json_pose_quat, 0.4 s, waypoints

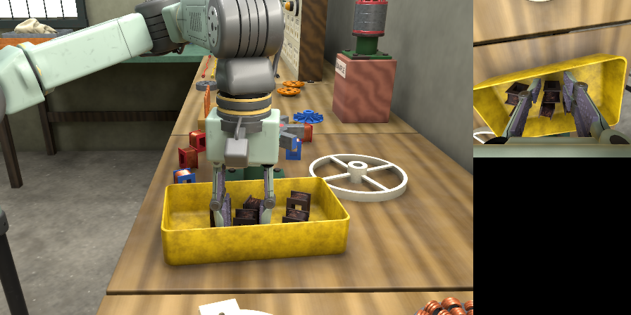R 658 -71 43, 0 0 -100, -100 0 0, 40. Base. Camera 708 -534 328, -12 92 -38, 99 12 -1
{"arm": {"position": [0.658, -0.071, 0.043], "rotation": [0.000, -0.708, 0.706, 0.001], "gripper": 0.040}, "base": [0.000, 0.000, 0.000]}

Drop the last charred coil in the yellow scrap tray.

{"arm": {"position": [0.651, -0.054, 0.096], "rotation": [0.001, -0.672, 0.740, 0.000]}}
